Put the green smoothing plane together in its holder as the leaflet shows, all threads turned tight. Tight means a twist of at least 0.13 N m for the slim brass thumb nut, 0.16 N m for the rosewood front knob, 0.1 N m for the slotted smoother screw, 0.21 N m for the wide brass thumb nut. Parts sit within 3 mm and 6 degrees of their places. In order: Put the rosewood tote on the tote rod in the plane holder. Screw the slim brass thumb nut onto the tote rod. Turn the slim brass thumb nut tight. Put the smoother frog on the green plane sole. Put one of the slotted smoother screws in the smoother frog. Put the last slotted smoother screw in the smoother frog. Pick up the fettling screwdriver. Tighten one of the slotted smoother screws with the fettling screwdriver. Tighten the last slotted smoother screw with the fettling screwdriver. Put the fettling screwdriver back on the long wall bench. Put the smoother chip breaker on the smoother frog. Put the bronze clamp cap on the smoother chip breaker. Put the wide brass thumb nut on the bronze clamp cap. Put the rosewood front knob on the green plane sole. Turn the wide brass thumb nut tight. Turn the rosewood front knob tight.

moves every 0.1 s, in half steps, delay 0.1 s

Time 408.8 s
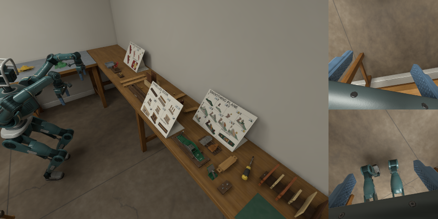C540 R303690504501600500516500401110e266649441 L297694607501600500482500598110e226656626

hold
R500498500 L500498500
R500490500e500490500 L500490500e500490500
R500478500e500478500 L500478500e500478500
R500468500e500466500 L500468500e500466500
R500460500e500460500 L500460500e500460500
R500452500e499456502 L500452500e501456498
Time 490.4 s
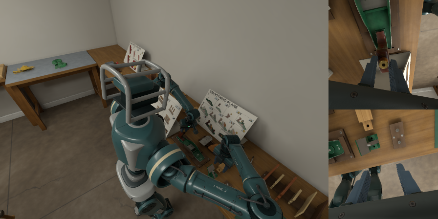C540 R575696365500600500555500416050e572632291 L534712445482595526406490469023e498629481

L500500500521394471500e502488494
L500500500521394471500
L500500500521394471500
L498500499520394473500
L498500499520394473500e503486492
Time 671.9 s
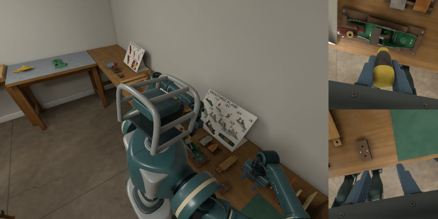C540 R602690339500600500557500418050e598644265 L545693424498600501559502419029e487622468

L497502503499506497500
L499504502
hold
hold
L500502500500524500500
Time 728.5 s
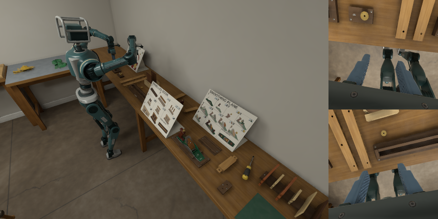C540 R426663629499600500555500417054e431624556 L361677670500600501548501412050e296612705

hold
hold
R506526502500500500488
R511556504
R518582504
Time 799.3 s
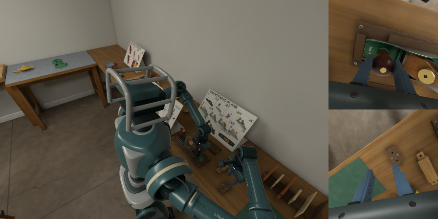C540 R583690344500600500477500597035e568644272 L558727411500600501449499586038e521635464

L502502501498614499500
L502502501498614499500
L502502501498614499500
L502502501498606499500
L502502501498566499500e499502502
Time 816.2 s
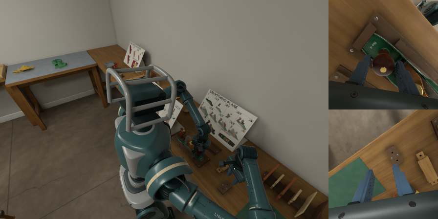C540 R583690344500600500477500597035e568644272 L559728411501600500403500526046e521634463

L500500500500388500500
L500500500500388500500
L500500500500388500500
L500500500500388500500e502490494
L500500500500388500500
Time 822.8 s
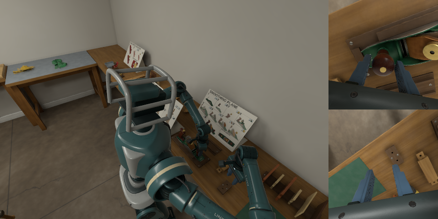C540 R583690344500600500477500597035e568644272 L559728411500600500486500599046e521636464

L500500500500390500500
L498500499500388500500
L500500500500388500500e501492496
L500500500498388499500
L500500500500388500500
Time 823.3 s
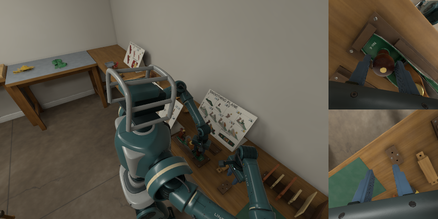C540 R583690344500600500477500597035e568644272 L559728411500600500407500537046e522635463

L499500502500388500500
L500500500500388500500e502488494
L500500500500388500500
L500500500500390500500
L500500500500390500500
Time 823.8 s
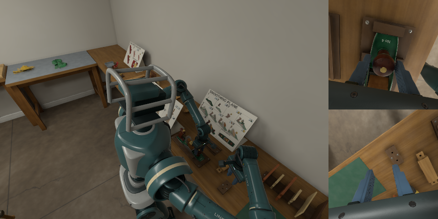C540 R583690344500600500477500597035e568643272 L559728411500600500422500437046e522633462

L500500500500388500500e503488492
L500500500500388500500
L500500500500388500500
L500500500500388500500
L500500500500388500500
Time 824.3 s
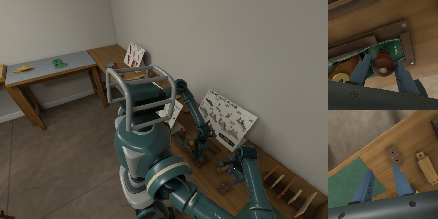C540 R583690344500600500477500597035e568643272 L559728411501600500517500401046e522630461

L500500500500388500500e505486487
L500500500500390500500
L500500500500390500500
L500500500499388502500
L500498500499396502500
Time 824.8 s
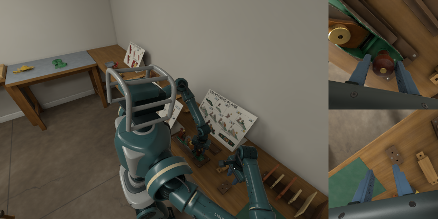C540 R583690344500600500477500597035e568643272 L559728411501600500594499466046e523627459

L500500500500436500500e502486488
L500500500500478500500
L498500499500496500500
L500500500
hold
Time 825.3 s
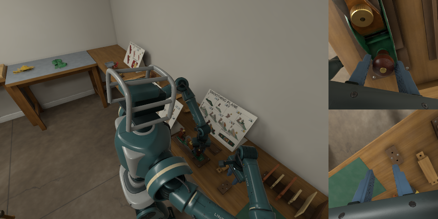C540 R583690344500600500477500597035e568644272 L559728411501600500600500505046e523625457

L500500500500500500492
hold
L500500500500500500492
hold
L500500500500508500492
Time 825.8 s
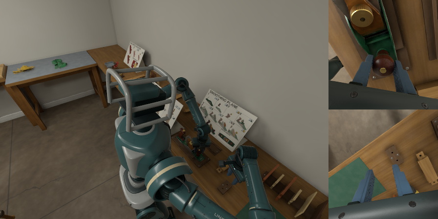C540 R583690344500600500477500597035e568644272 L559728411501600500600499505038e523625457

L500500500500548500500
L500500500500590500500
L500500500500608500500
L500500500500610500500
L500500500500610500500
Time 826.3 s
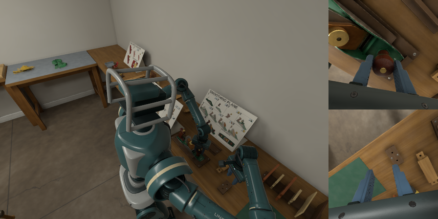C540 R583690344500600500477500597035e568644272 L559728411500600500582500442038e523628459

L500500500500612500500
L500500500500612500500e498506506
L500500500500612500500
L500500500500612500500
L500500500500612500500
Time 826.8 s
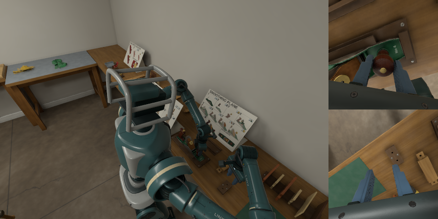C540 R583690344500600500477500597035e568644272 L559728411500600500490500400038e522631461

L500500500500612500500
L499500502500612500500e499504504
L499500502500612500500
L499500502500610500500
L499500502500610500500
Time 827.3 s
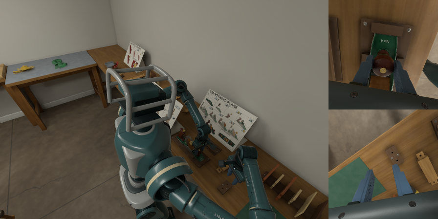C540 R583690344500600500477500597035e568643272 L559728411500600500408500460038e522633462

L499500502500612500500e499504502
L501500503500612500500
L501500503500612500500
L501500503500612500500
L502500501500612500500e500502500
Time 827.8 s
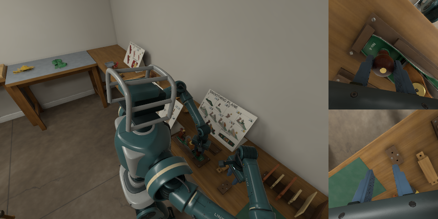C540 R583690344500600500477500597035e568643272 L559728411500600500420500560038e521635464

L502500501500610500500
L502500501500610500500
L502500501500612500500
L502500501500612500500e500498500
L502500501500612500500
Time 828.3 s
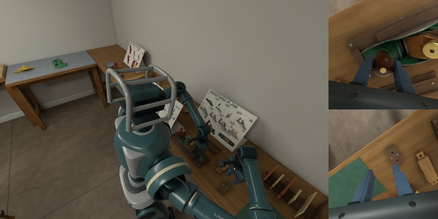C540 R583690344500600500477500597035e568644272 L559728411500600500512500599038e521637465

L502500501500604500500
L502500501500564500500
L502500501500524500500
hold
hold
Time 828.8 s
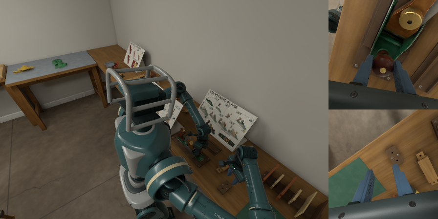C540 R583690344500600500477500597035e568644272 L559728411500600500567500574038e521637465

L502500501500498500510
L502500501500498500508
hold
hold
L498500499500492500500
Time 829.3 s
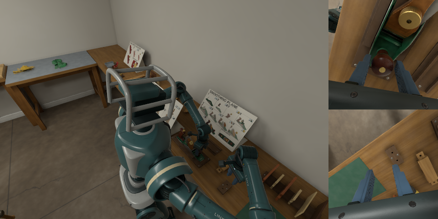C540 R583690344500600500477500597035e568644272 L559728411500600500567500575046e521637465

L498500499500454500500
L500500500500412500500
L500500500500392500500e501494498
L500500500500388500500
L501498498500388500500
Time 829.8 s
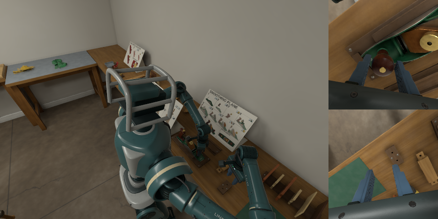C540 R583690344500600500477500597035e568644272 L559728411500600500507500600046e521637464

L501500498500388500500e501492496
L500500500500388500500
L500500500500390500500
L500500500500390500500
L500500500500388500500
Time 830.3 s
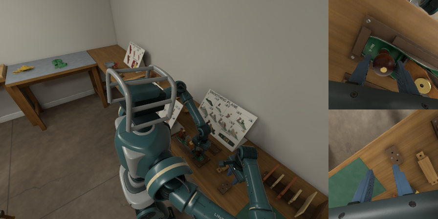C540 R583690344500600500477500597035e568644272 L559728411500600500417500555046e521635464

L500500500500388500500e501490496
L500500500500388500500
L500500500500388500500
L499500502500388500500
L500500500500388500500e503488492
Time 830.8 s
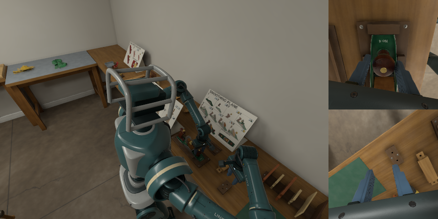C540 R583690344500600500477500597035e568644272 L559728411500600500411500454046e522634463

L498500499500388500500
L500500500500390500500
L500500500500390500500
L500500500500388500500
L500500500500388500500e503488491
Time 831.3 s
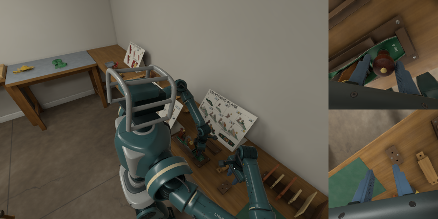C540 R583690344500600500477500597035e568644272 L559728411501600500496500400046e522631462

L500500500500388500500
L500500500500388500500
L498500499500388500500
L498500499499390502500e505488487
L500500500499390502500
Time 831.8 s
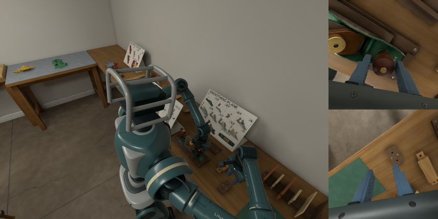C540 R583690344500600500477500597035e568644272 L559728411501600500585499448046e523629460

L502500501500396500500
L500500500500434500500
hold
L500500500
L500500500500500500500
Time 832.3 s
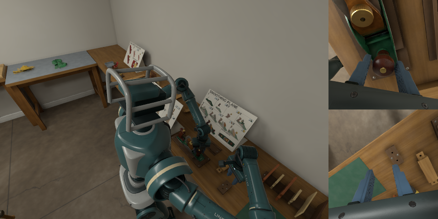C540 R583690344500600500477500597035e568644272 L559728411500600500600500506046e523626458

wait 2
L500500500500500500492
hold
L500500500500500500492
hold
L500500500500508500500
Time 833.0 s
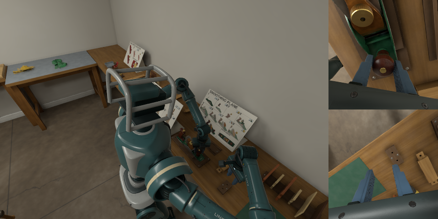C540 R583690344500600500477500597035e568644272 L559728411500600500600500506039e523626458

L500500500500548500492
L500500500500590500500
L500500500500608500500
L500500500500610500500
L500500500500610500500e498506506
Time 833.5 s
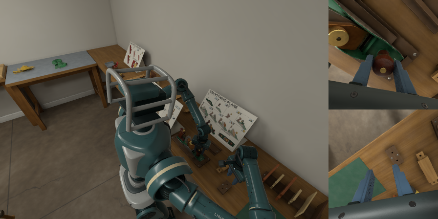C540 R583690344500600500477500597035e568644272 L559728411500600500582500443039e523628459

L500500500501610498500
L500500500501612498500
L500500500500612500500
L500500500500612500500
L500500500500612500500
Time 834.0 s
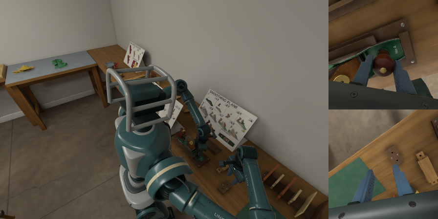C540 R583690344500600500477500597035e568644272 L559728411500600500491500400039e522631461

L500500500500612500500e499504504
L500500500500610500500
L499500502500610500500
L499500502500612500500
L499500502500612500500
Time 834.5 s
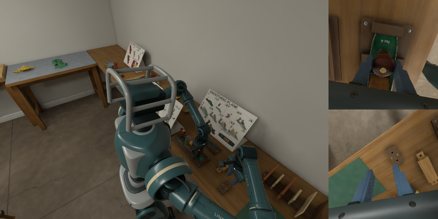C540 R583690344500600500477500597035e568643272 L559728411500600500409500458039e522634463

L499500502500608500500e500502500
L501500503500588500500
L502500501500566500500
L502500501500556500500
L501500503500554500500
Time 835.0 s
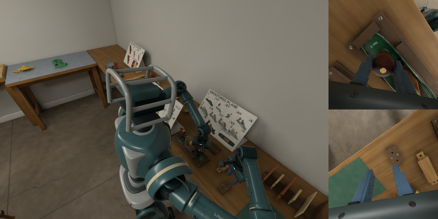C540 R583690344500600500477500597035e568644272 L559728411500600500408500539039e522635463

L501500503500556500500
L502500501500556500500
L502500501500554500500
L502500501500556500500
L502500501500556500500e501494498
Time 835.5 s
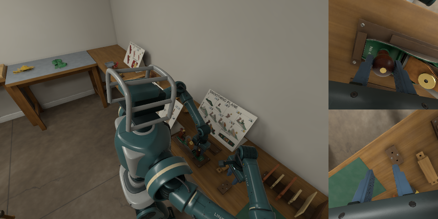C540 R583690344500600500477500597035e568644272 L559728411500600500439500579039e521636464

L502500501500552500500
L500500500500536500500
hold
hold
hold
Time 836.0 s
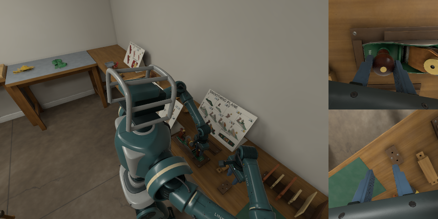C540 R583690344500600500477500597035e568644272 L559728411500600500465500594038e521636464

hold
L498500499500516500500
L498500499500530500500
L500500500500536500500
L500500500500536500500
L502500501500524500500
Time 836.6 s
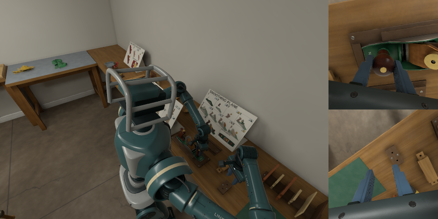C540 R583690344500600500477500597035e568644272 L559728411500600500481500598039e521636464

hold
L499500502
hold
L499500502501506498500
L499500502501518498500
L499500502500532500500
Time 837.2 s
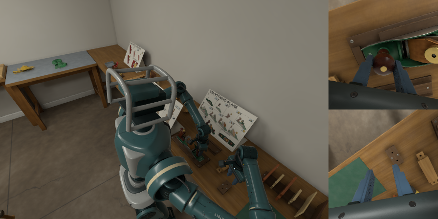C540 R583690344500600500477500597035e568644272 L559728411500600500490500600039e521636464

L497500501500538500500
L499500502500536500500
L499500502500524500500
hold
hold
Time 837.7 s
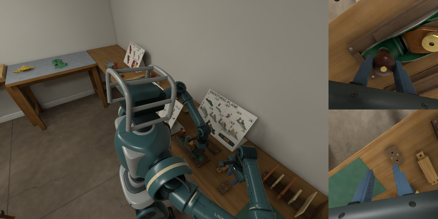C540 R583690344500600500477500597035e568644272 L559728410501600500516500599038e521637464

L499500502500502500522
hold
hold
hold
hold
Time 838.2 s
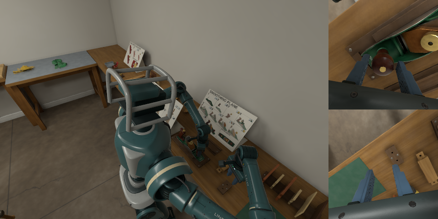C540 R583690344500600500477500597035e568644272 L559728411501600500517500599056e521637464

hold
L500496500
L500480500
L500460500
L499440502
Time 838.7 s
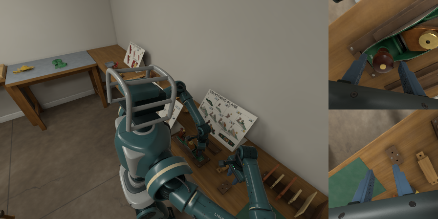C540 R583690344500600500477500597035e568644272 L559725411501600500517500598060e521636465

L499426502
L500424500e485454505
L500432500e487456502
L500448500
L500466500
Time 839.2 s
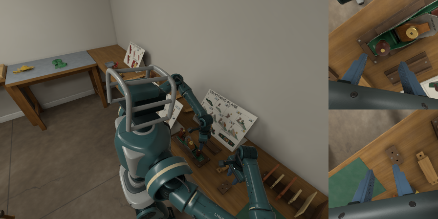C540 R583690344500600500477500597035e568644272 L559706411501600500517500599060e517625467

L500484500
L500494500
hold
hold
hold
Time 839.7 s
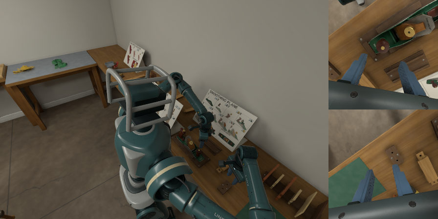C540 R583690344500600500477500597035e568644272 L559703411501600500517500599060e516622467

hold
hold
hold
hold
hold
